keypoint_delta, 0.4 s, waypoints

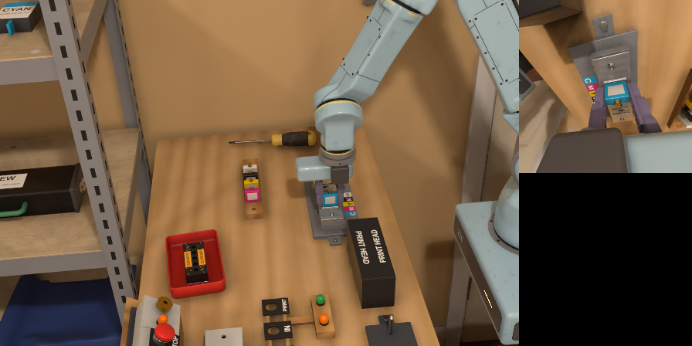R 97 836 1108, -1 100 0, -100 -1 -5, 28. Base. Camera 1755, -4 57 82, 100 7 0

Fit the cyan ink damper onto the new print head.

R500515500472501497528501500 B500500500
